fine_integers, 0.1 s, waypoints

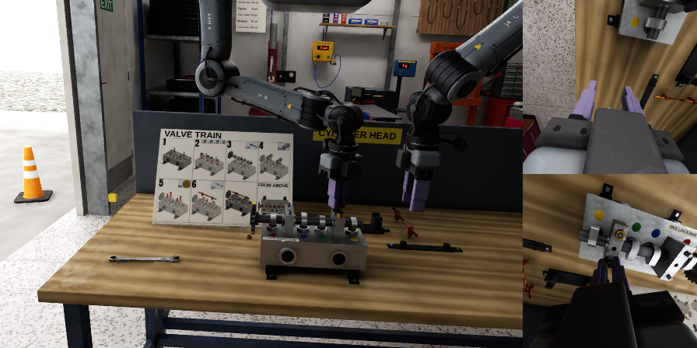R 180 80 155, 0 -1 -100, 46 -89 1, 12. L 275 231 200, 0 0 -100, -100 0 0, 46. Base. Camera 1118 -81 495, -96 -3 -28, -5 100 4
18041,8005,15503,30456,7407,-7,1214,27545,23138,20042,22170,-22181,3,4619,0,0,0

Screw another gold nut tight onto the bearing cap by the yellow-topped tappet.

18049,7989,15307,31265,-2571,-5,14,27555,23148,20005,22235,-22213,71,4619,-36,22,-6
